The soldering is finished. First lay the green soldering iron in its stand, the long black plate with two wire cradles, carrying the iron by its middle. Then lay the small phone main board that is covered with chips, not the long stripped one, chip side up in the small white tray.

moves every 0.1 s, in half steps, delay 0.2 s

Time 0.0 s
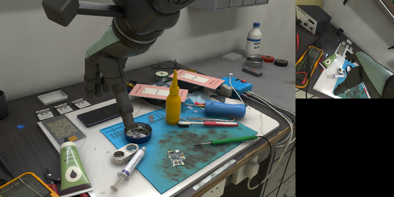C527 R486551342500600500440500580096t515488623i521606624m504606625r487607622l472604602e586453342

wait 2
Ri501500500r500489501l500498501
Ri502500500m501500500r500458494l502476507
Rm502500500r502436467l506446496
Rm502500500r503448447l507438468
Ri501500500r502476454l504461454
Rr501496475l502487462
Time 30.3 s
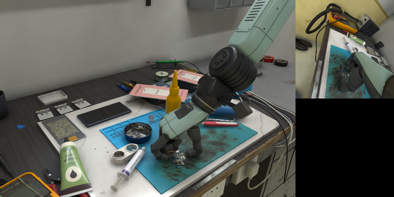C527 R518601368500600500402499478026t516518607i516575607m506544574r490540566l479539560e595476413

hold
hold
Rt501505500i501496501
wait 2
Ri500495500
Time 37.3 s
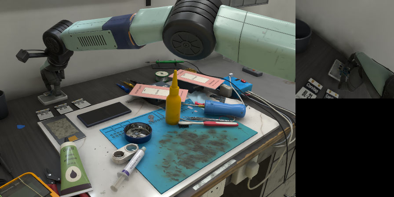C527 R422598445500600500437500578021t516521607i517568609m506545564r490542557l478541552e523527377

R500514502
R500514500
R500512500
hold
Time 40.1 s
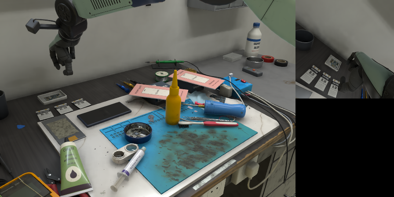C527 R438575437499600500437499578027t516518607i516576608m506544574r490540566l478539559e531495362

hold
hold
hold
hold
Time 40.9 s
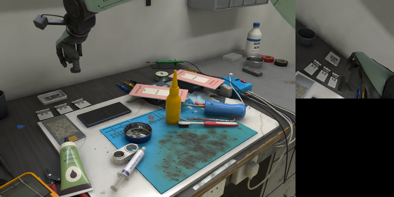C527 R442573435500600500437500578027t516518607i516576608m506544574r490540566l478539559e534491359

hold
hold
hold
hold
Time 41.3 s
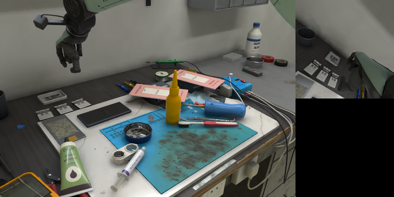C527 R442573435500600500437500578027t516518607i516576608m506544574r490540566l478539559e534491359

done
